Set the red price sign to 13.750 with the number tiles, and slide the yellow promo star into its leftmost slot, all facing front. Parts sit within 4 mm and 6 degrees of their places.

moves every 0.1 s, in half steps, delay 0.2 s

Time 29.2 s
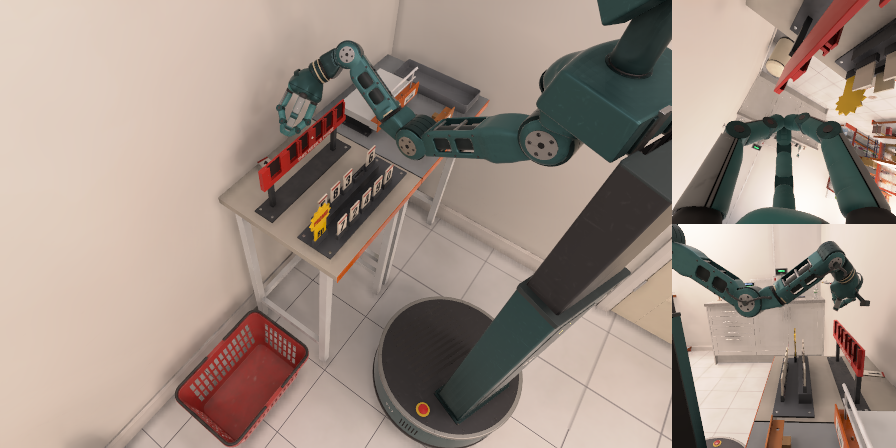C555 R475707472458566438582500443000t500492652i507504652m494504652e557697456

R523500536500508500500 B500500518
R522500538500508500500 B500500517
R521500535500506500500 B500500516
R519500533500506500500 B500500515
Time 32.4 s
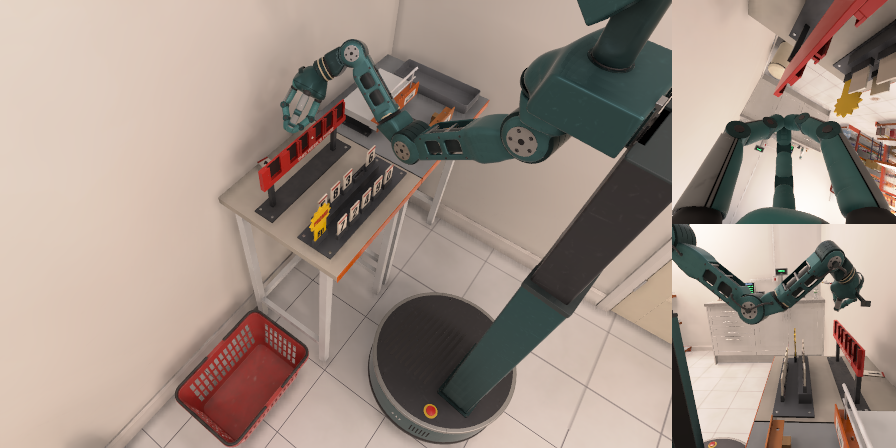C555 R477707475456567440581500441000t500492652i507504652m494504652e555703457

R539500507500506500500 B515500517
R539500507500506500500 B515500518
R541500510500506500500 B516500518
R543500511500506500500 B517500518
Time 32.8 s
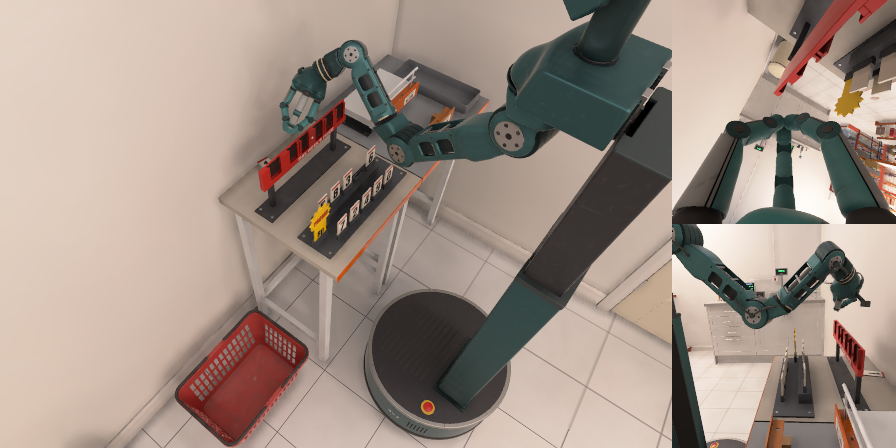C555 R477707474456566440581500441000t500492652i507504652m494504652e552706458

R545502511500506500500 B517500519
R543502511500506500500 B517500520
R545500511498506499500 B517500519
R545498511498506499500 B517500519
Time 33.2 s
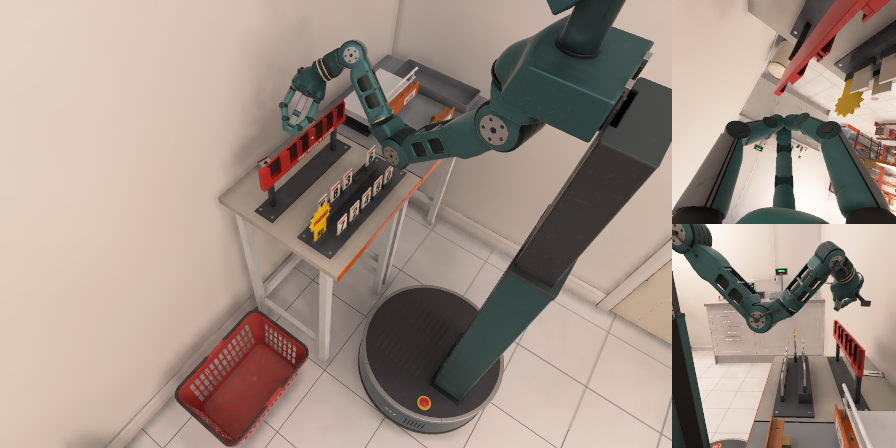C555 R476707474456566440581501442000t500492652i507504652m494504652e550710460

R545500511501508498500 B516500519
R544500513501508498500 B516500519
R544500513500506500500 B516500518
R542500512500506500500 B515500517
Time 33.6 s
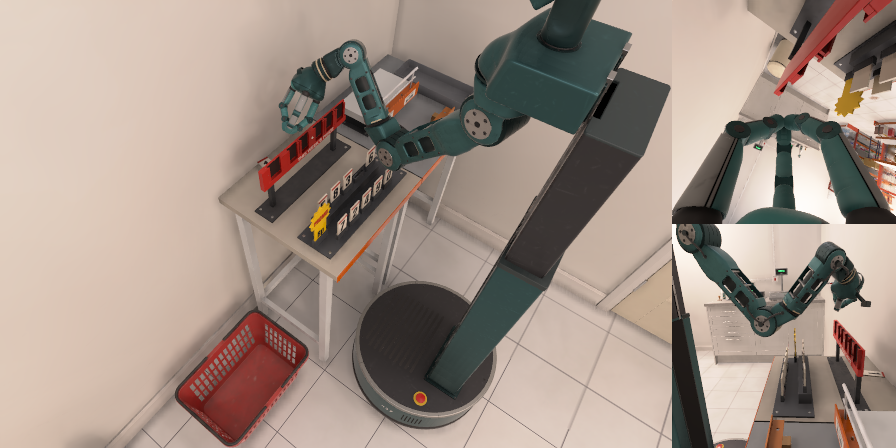C555 R476707474456566439581500442000t500492652i507504652m494504652e547713461

R540500514500506500500 B515500517
R538500513500506500500 B514500516
R536500513500506500500 B513500515
R535500510500506500500 B512500514
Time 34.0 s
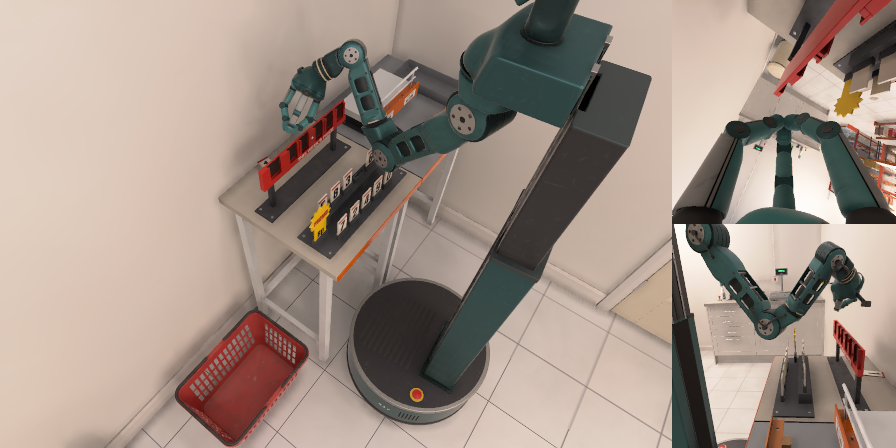C555 R477707474456566439581500442000t500492652i507504652m494504653e544716463

R535500510500506500500 B512500512
R530500511500506500500 B511500511
R526500512498504499500 B509500510
R522500511498504499500 B507500509
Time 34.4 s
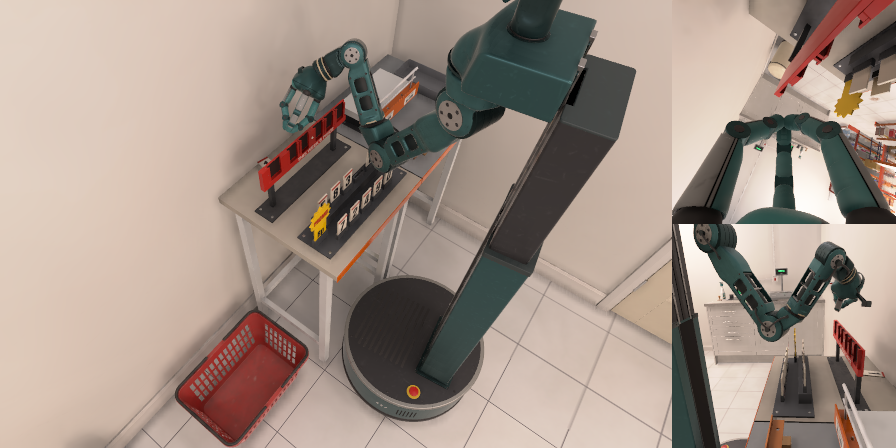C555 R477707475456566440581501441000t500492652i507504652m494504653e542718464

R521500508500504500500 B506500507
R519500508 B505500506
R515498506501502498500 B504500504
R508500507501502498500 B503500502
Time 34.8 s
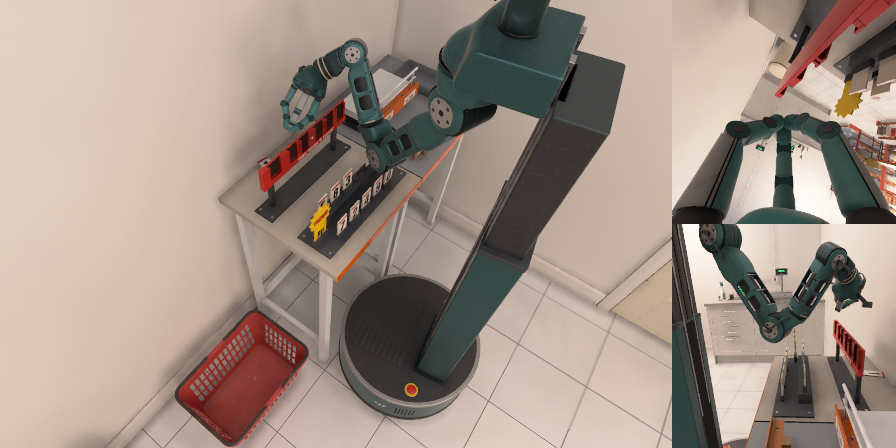C555 R477707476455566440580500440000t500492652i507504652m494504653e541719464

R506500508500502500500
R505500506
R503498503500502500500
hold
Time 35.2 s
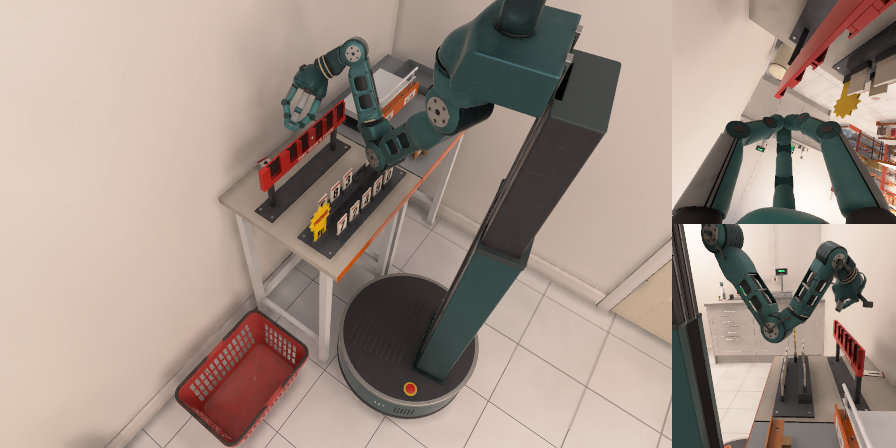C555 R478707477455567440580500440000t500492652i507504652m494504653e540719465

hold
hold
R500498500
R500486500e500486500
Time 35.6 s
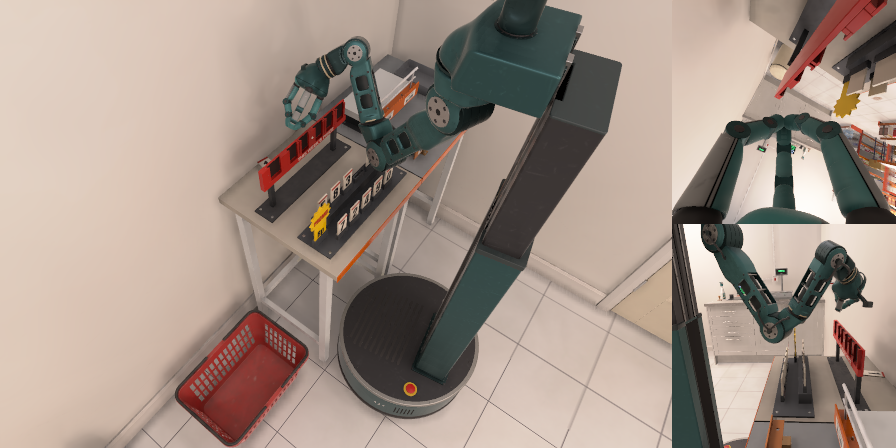C555 R478707478455566441579500439000t500492652i507504652m494504653e541719465

R500468500e500468500
R500460500e501458498
R500464500e501462498
R500476500e501474498
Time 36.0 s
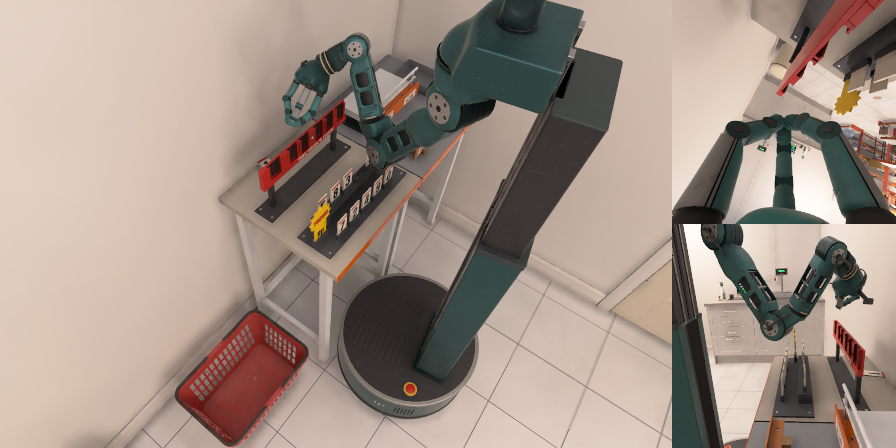C555 R478703478455566441579500439000t500492652i507504652m494504653e541715466

hold
hold
hold
hold
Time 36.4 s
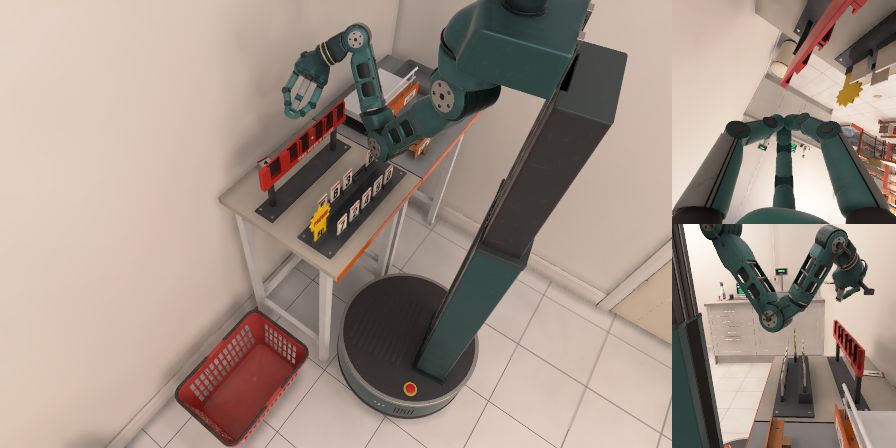C555 R478698478455567441579500439000t500492652i507504652m494504653e541710465

hold
Rt500496502i503502502m496502502
Rt500476506i522513507m476514507
Rt500445506i546527506m450529506
Rt500433499i560535499m441534499
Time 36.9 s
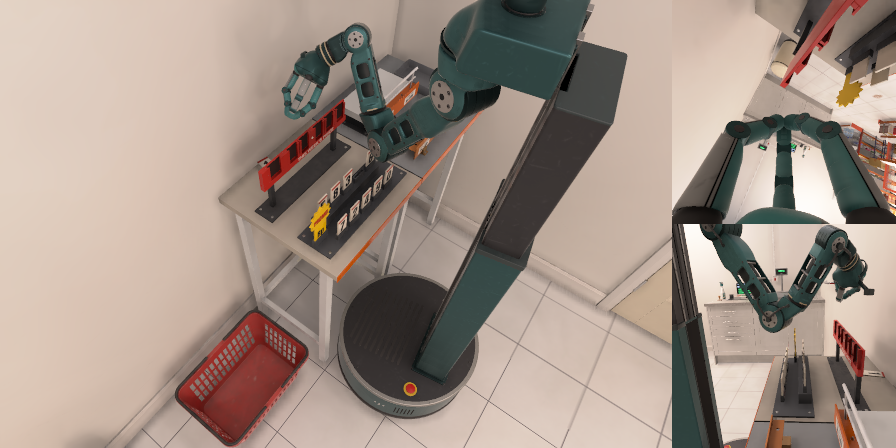C555 R478698478455567441579500439000t500491653i507504652m493504653e541710465

Rt500449495m454527494
Rt500473494i528516493m474515493
Rt500490496m488507495
Rt500495498
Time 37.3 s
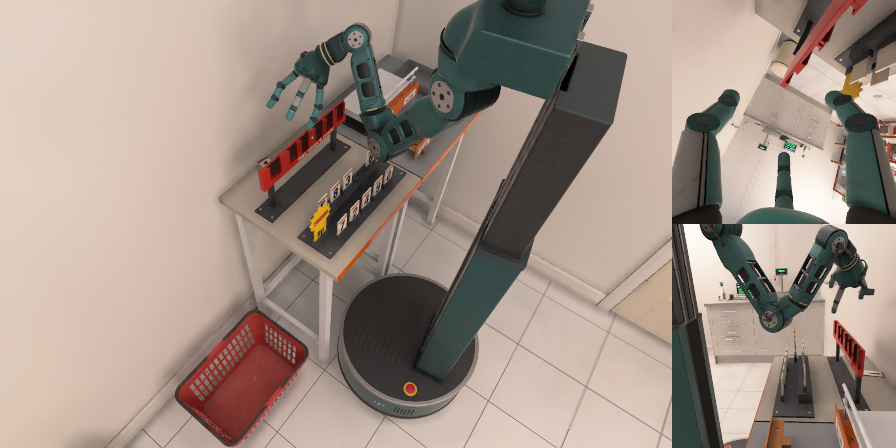C555 R478698478455567441579500439129t500426656i562536657m438536657e541710465

Rt500500499i501500499m499500499
R500500500500502500500t500513500i495497500m506497500
R498502501501504498500t500515500i490494500m511494500
R495502503503508497500i491495499
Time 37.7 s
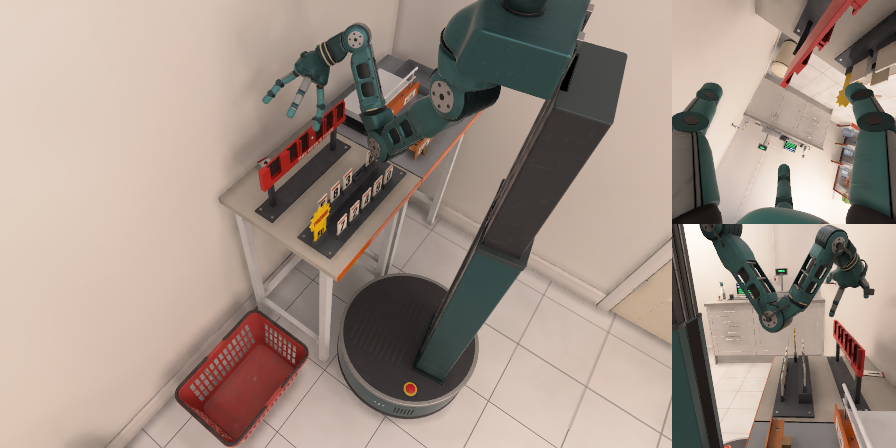C555 R478698478455567441579500439148t500415653i573542653m426543653e541710465

R492504506506514495500t500506499i491495499m508495499
R491506510506520493500t500504499i491495499m509495499
R488506511509522492500t500504500i490494500m510495500
R486506511509524492500t500505500i489494500m510494500
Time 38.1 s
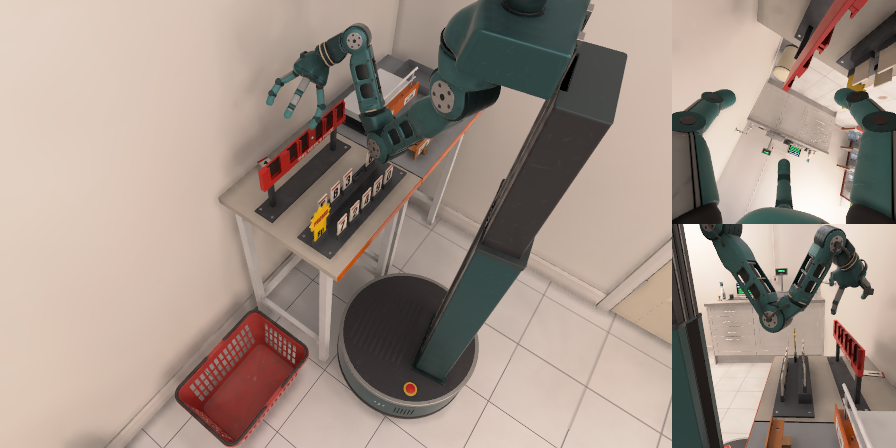C555 R477698479453569445575499434125t500431653i562536653m438536653e540710464

R486508513509526492500t500506500i489494500m511494500
R486510513509528490500t500507500i489494500m510494500
R486510513509528490500t500508500i489494500m510494500
R486510513509526490500t500508500i489494496m510494497
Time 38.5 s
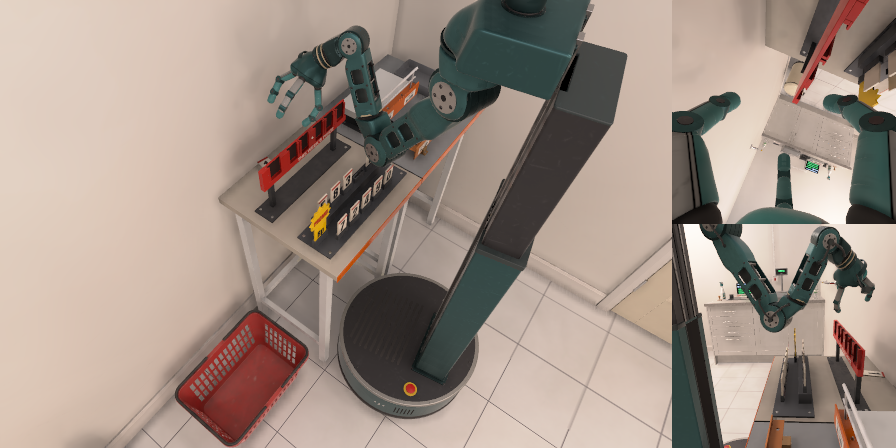C555 R474700482448574458562500422103t500437652i550529652m450529653e538711462

R486512513509526490500t500508500i490494492m510494494
R484512512509526490500t500508500m510494490
R483512514511526493500t500510499i496498494m505497493
R483514514511528493500t500512494m503499496
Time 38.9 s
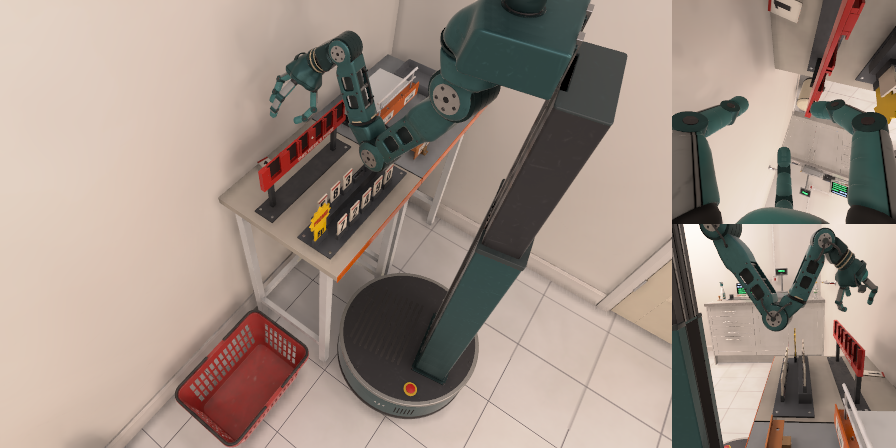C555 R471703485447581474545501411076t500446652i536521649m462522650e535711458

R486516513509528490500t500512490
R486514513508526488500t500504501i495497498m505497498
R484514512508526488500t500497504i500500499m500500499
R484514512506526487500t500502497
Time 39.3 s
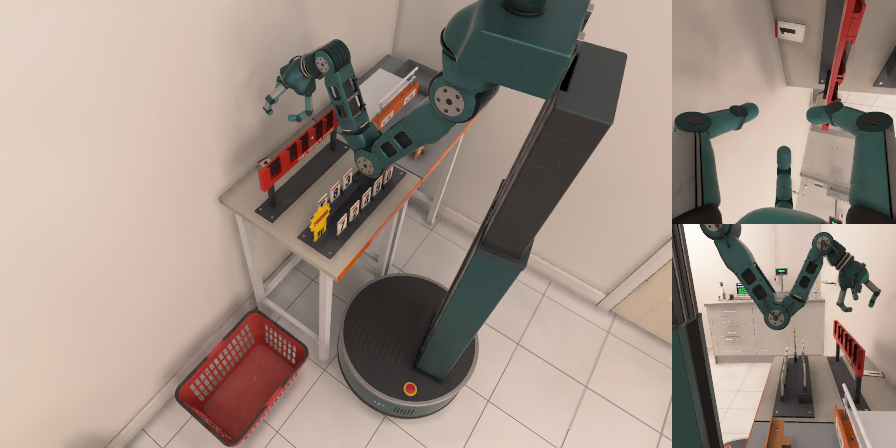C555 R468706489449585491526505404059t500460647i532519643m468518643e532712453

R486512513505526485500t500508494i495497498m505497498
R486512513505524483500t500501496i501501501m499501501
R486514513503524482500t500500498i501501501
R486516513503524482500t500498498
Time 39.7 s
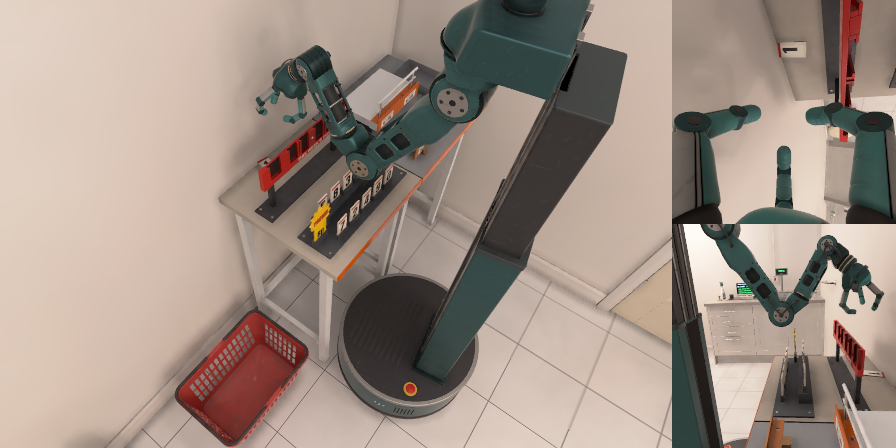C555 R465709492457590503508508401055t500464645i531518642m470518642e526710451

R484516512501522482500
R486522511500520479500
R486528513498518479500
R486536511496514478500
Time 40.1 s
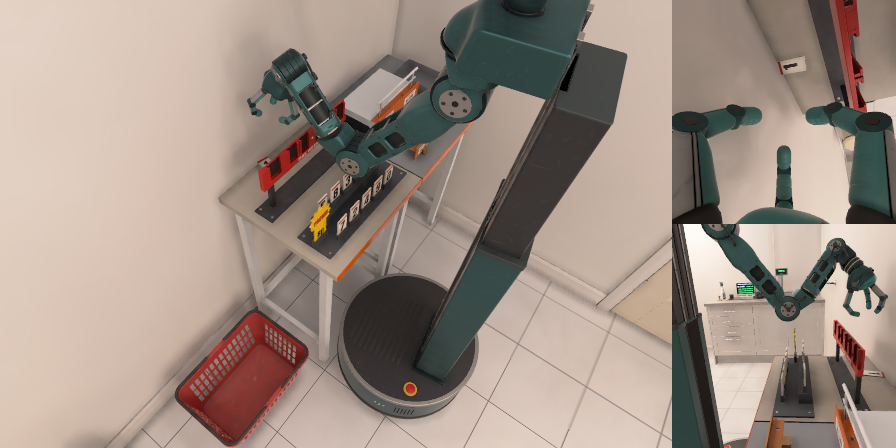C555 R462712495471595511492509401056t500463643i531518643m469518643e519706450

R492544506491508481500
R494550505488502484500
R496554505489500486500
R497558503491500489500
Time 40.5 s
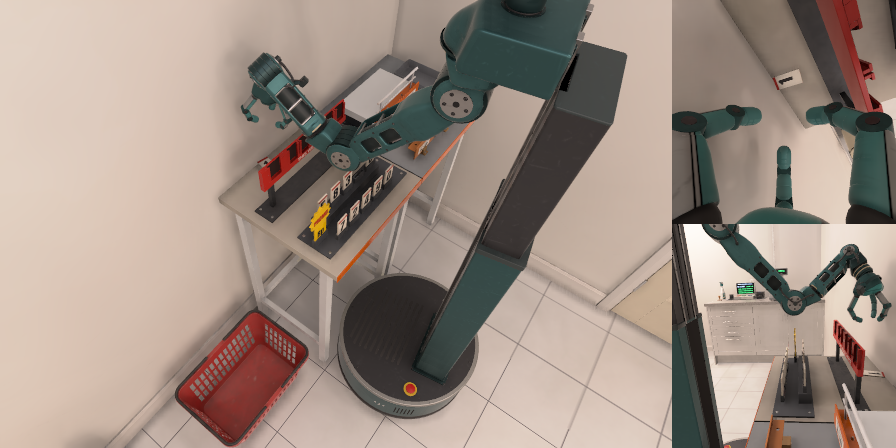C555 R460720497488599510483508402057t500463642i531518643m468518643e514702451

R500560500491500489500
R500562500492500491500
R500564500493500494500
R500562500495500494500
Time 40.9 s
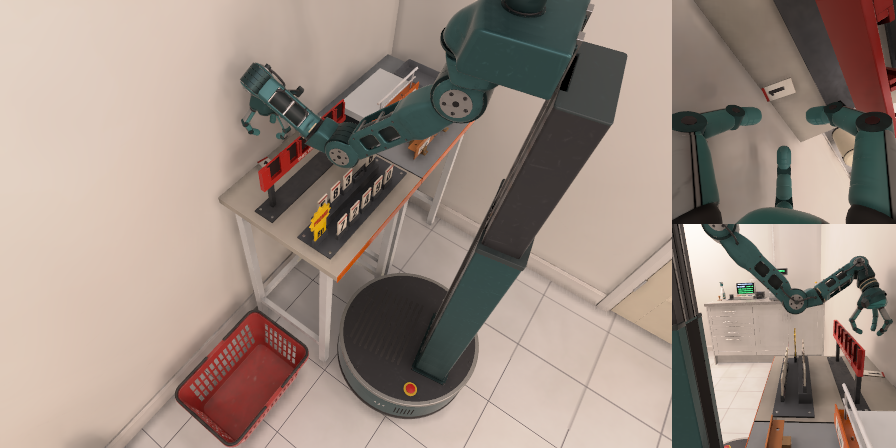C555 R460733497498600502483502401057t500463642i531518643m468518643e513701452

R501562498497500495500
R501560498497502497500
R501558496497506497500
R503554497497508497500
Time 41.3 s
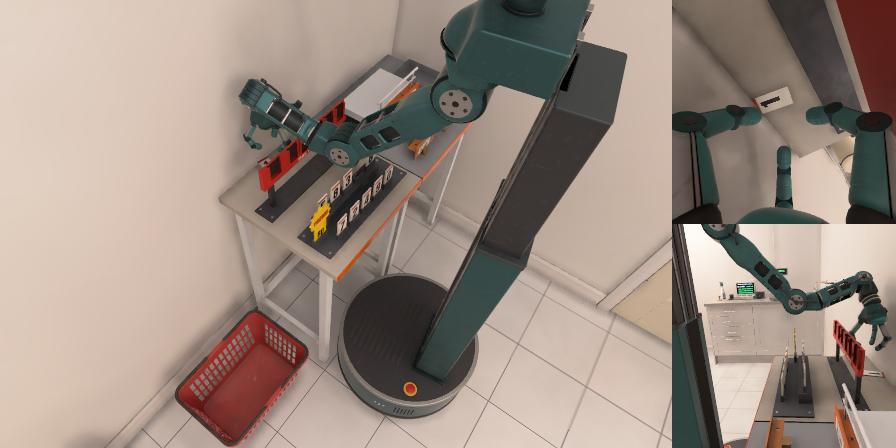C555 R460747497503600498483498401057t500463642i532518643m468518643e513701452

R503552497497510497500
R503550497495512494500
R504546495493514494500
R506538493493514494500
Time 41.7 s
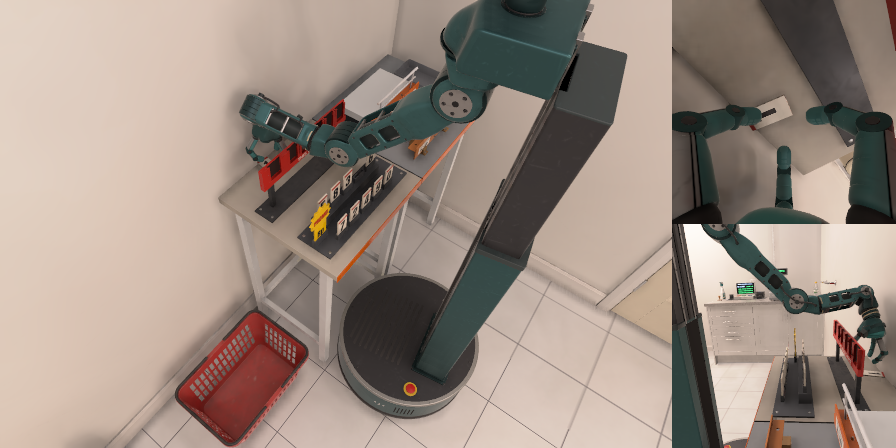C555 R461759496505600495477496403057t500463642i532518643m468518643e513700453

R506528493495512494500
R504518495497508497500
R503510497498504499500
R502506499498502499500
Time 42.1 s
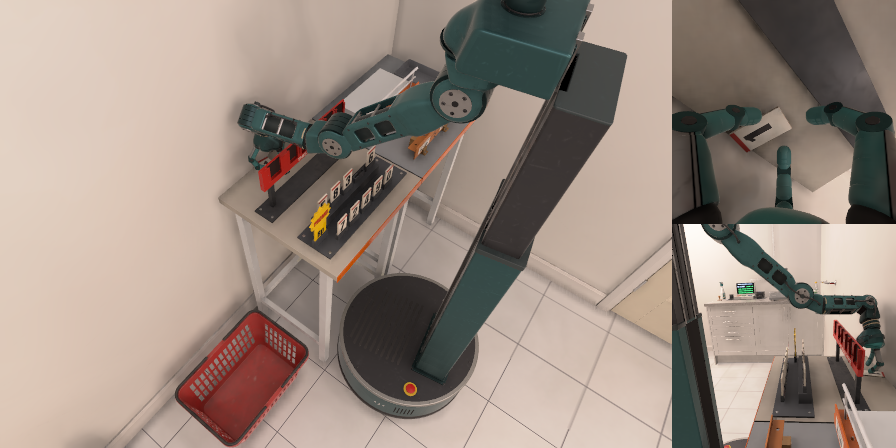C555 R462768495509599489468493406057t500463642i532518643m468518643e508695455

R500502500
hold
hold
hold
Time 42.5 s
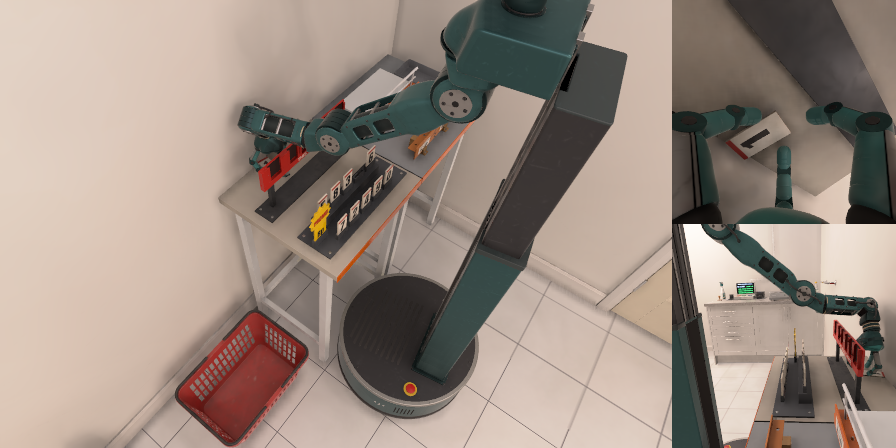C555 R462769494510599488466492406057t500463642i532518643m468518643e507694456

R499504498
R496506499500498500500
R496508499
R498510499
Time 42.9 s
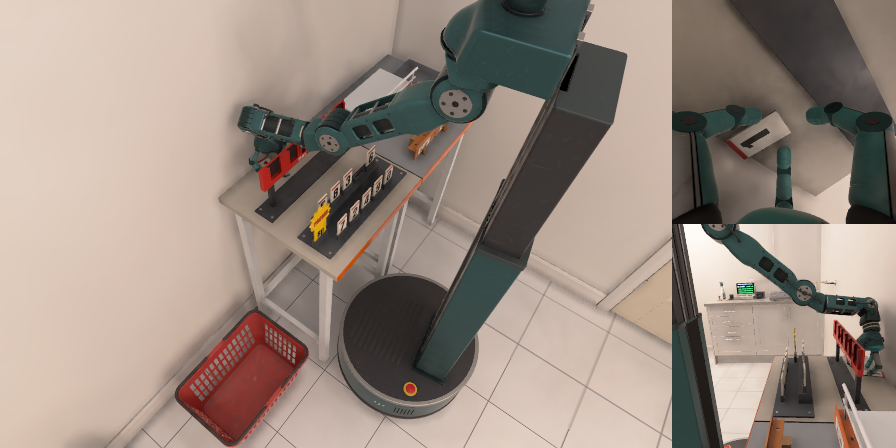C555 R462770494510599488466492406057t500463642i532518643m468518643e507693456

R498512499
R500510500
R500506500
hold
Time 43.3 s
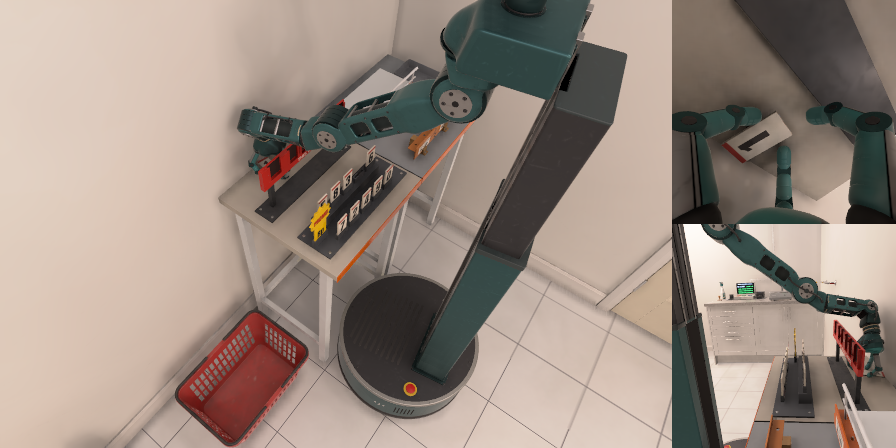C555 R461772494510599488466492406057t500463642i532518643m468518643e505691456

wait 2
Rt500500501
hold
R500504500
hold
Rt500499501
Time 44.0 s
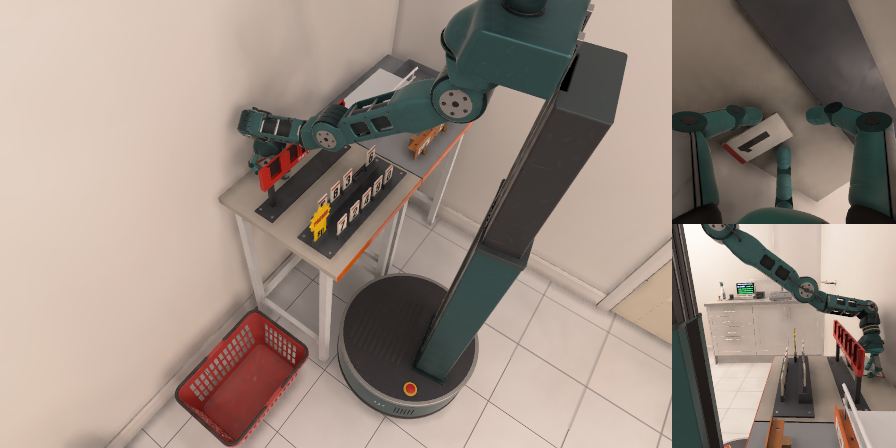C555 R461772494510599488466492406056t500464642i532518643m468518643e505691457

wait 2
R500506500t500503496i496498494m504498494
R500508500t500504494i492495494m508495494
R498508499i496498495m504498495
R498504501i497498498m503498498
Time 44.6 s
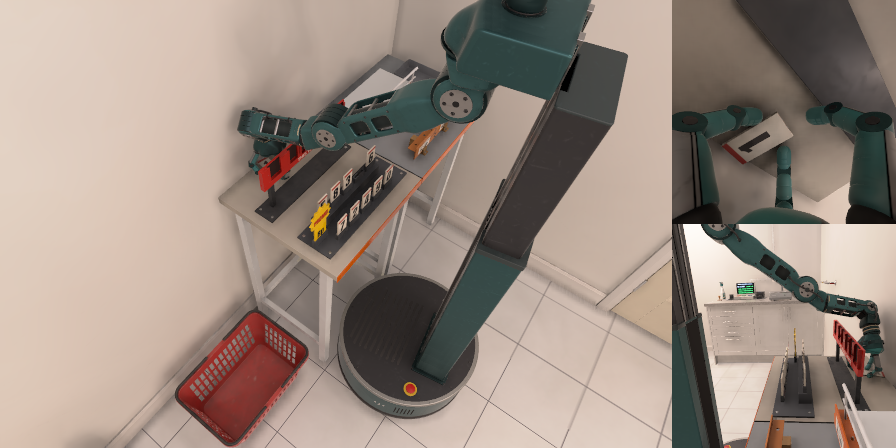C555 R461772494510599488466492406055t500464642i531518642m469518642e505690457

R499502502t500501499i497499499m503498499
Rt500501500
R500502500m501500500
Rt500501501i497498498m503498498
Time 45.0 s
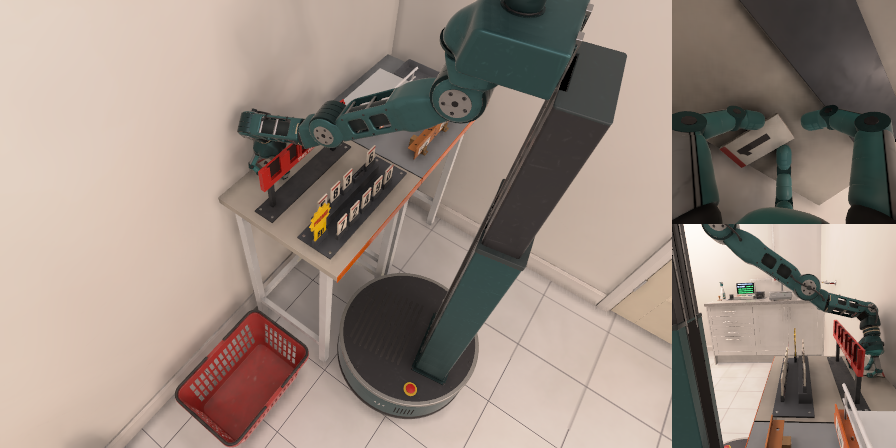C555 R461774494510599488466492406044t500468636i525515637m475515637e504689457

Rt500504500i494497497m507496496
Rt500507499i492496496m510494495
R500500500
R500498500t500508496i495497498m511494495
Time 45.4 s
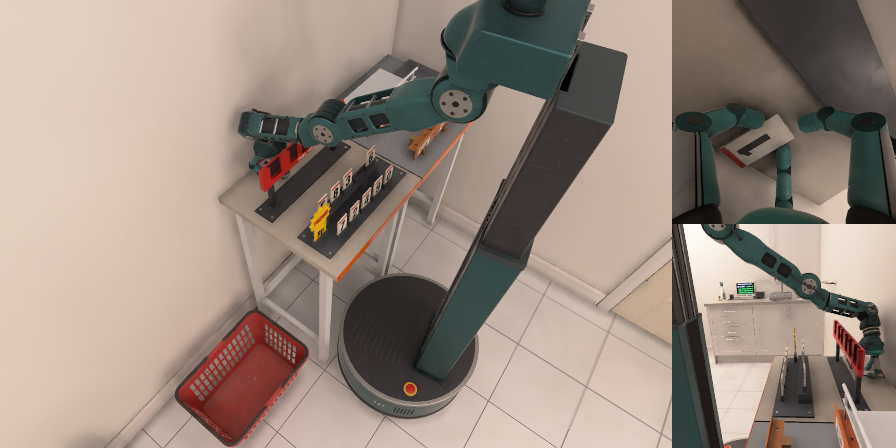C555 R461774494510599488466492406041t500467637i521512635m475514637e503688458

R501498498i498499499
R503498497499498498500m510494495
R506498495497496497500
R508498494495494496500
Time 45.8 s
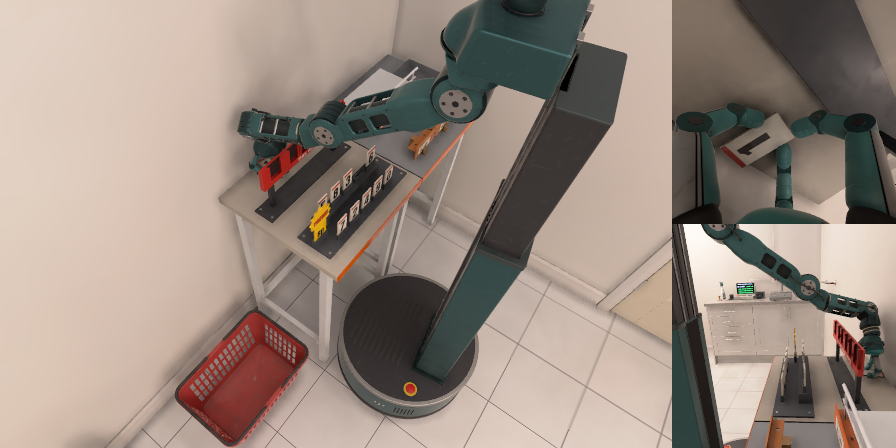C555 R461773494510599488466492406036t500467638i515509632m475514637e504689457

R513500491495492496500
R513498491495488494500
R514498489495486494500
R512498489495484494500
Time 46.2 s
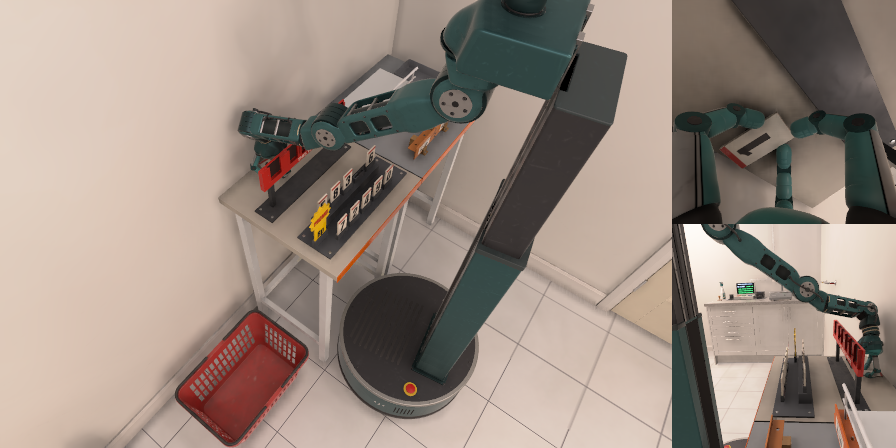C555 R463773493513598486470490405036t500467638i515509632m475514637e505691457

R512500489493484494500
R511498491493486494500
R513498491495486494500
R513500491496486493500
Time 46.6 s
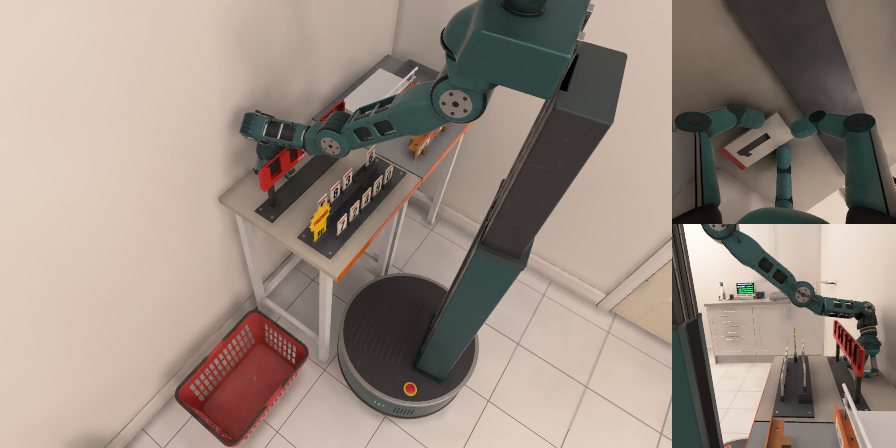C555 R466773490519597484481487403036t500467638i515509632m475514637e508695455

R511500491495488494500
R506500493497490497500
R506500495499494498500
R503500497499496498500
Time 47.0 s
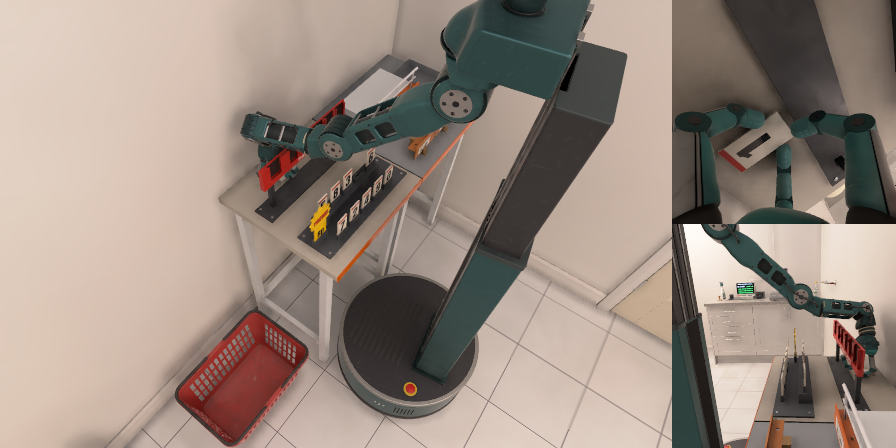C555 R469773489525595482490485402036t500467638i515509632m475514637e509697454

hold
hold
hold
R500498500t500504498m505497498
